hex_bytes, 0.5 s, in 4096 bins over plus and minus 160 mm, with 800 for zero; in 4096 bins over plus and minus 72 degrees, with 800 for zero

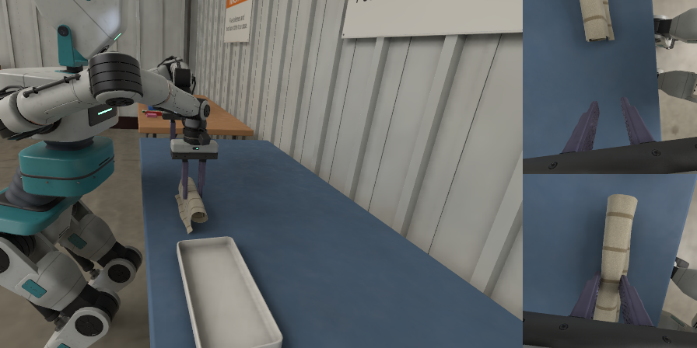R -166 404 896, 0 100 0, -94 0 -34, 33. L -259 342 1128, 0 100 0, -94 0 -34, 40. Base. Camera 465, 4 33 94, 99 -11 0

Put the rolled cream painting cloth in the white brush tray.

D1079F66B800800800C0F800800800800800800B09800800800
